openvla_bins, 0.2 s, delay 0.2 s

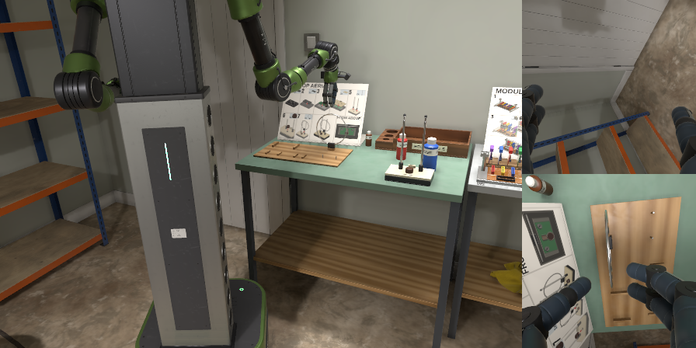R 307 -314 1791, 5 92 38, -47 36 -81, 36, tips 0 -27 145, 12 26 147, -12 26 147. L -473 -203 1663, 6 14 99, 3 99 -14, 126, tips 0 75 145, 12 -74 147, -12 -74 147. Base. Camera 1367, -6 -93 -37

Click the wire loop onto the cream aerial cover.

130 141 132 127 131 127 53 128 128 128 128 128 128 128 127 128 128 128 128 128 128 128 255 128 128 128 128 128 128 128 128 128 128 128 128
